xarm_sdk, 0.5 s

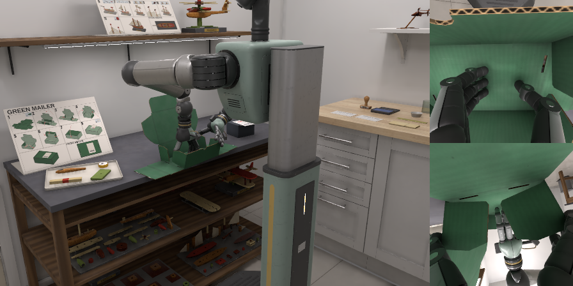R 469 -94 863, -10 87 -49, -99 -5 11, 126, tips 0 -104 124, 23 102 129, 0 102 129, -23 92 135. L 450 35 821, 1 -1 -100, 0 100 -1, 47, tips 0 33 145, 23 -31 146, 0 -31 146, -23 -31 146. Base. Camera -847 1070 1423, 69 -65 -31, -69 -73 -1
right.set_servo_cartesian([469.4, -93.9, 863.4, 167.5, 60.2, -98.0])
right.set_gripper_position(850)
right.move_thumb(0.0, -103.7, 124.0)
right.move_index(23.0, 101.5, 129.0)
right.move_middle(0.0, 101.9, 128.7)
right.move_ring(-23.0, 92.5, 134.7)
left.set_servo_cartesian([449.9, 35.4, 820.5, -179.6, 0.6, 179.9])
left.set_gripper_position(316)
left.move_thumb(0.0, 33.2, 144.8)
left.move_index(23.0, -31.4, 146.4)
left.move_middle(0.0, -31.3, 146.3)
left.move_ring(-23.0, -30.8, 146.4)
base.move(0.0, 0.0, 0.0)

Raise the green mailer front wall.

right.set_servo_cartesian([470.9, -88.7, 861.2, 170.6, 60.8, -95.5])
right.move_thumb(0.0, -99.3, 127.5)
right.move_index(23.0, 100.1, 130.6)
right.move_middle(0.0, 100.9, 129.9)
right.move_ring(-23.0, 82.3, 141.1)
left.set_servo_cartesian([447.1, 35.2, 814.0, -179.0, 0.2, 180.0])
left.set_gripper_position(306)
left.move_thumb(0.0, 31.2, 145.3)
left.move_index(23.0, -33.8, 147.2)
left.move_middle(0.0, -31.7, 146.4)
left.move_ring(-23.0, -31.1, 147.4)
base.move(0.0, -0.1, 0.0)
